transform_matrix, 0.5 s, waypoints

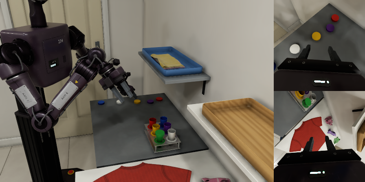R 539 -74 367, 59 2 -81, 81 3 59, 40. L 329 456 95, 17 59 -79, 96 -27 0, 63. Base. Camera 917 -860 797, -35 84 -42, 92 38 -1
right matrix: -0.034 0.806 0.590 0.539 0.999 0.028 0.020 -0.074 0.000 0.591 -0.807 0.367; gripper: 0.040
left matrix: 0.207 0.964 0.166 0.329 0.759 -0.265 0.594 0.456 0.617 0.003 -0.787 0.095; gripper: 0.063
base: 0.000 0.000 0.000

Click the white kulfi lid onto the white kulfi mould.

right matrix: -0.034 0.806 0.591 0.539 0.999 0.027 0.021 -0.074 0.001 0.591 -0.807 0.367
left matrix: -0.111 0.990 -0.083 0.217 0.781 0.138 0.609 0.477 0.615 0.003 -0.789 0.061
